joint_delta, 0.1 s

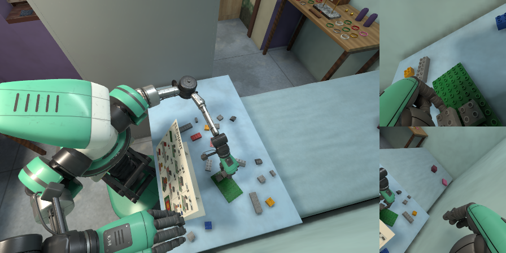R joints 111 18 -21 78 72 -114 -5, 522 -111 1257, 18 8 -98, 56 81 16, 96, tips 15 -12 123, 21 106 124, 4 106 125, -13 107 122, -28 104 102. L joints 82 66 -80 101 69 -45 17, 590 259 765, 1 -1 -100, -92 39 -1, 16, tips 16 -25 124, 16 -65 126, 7 -45 63, -10 -42 56, -22 -42 51. Torso joints 155. Base. Camera 605 -72 1697, -30 43 -85, 84 54 -3

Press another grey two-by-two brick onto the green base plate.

L500502500502496501502485t502478493i503522492m500500500r500500500l501501501 B500500500
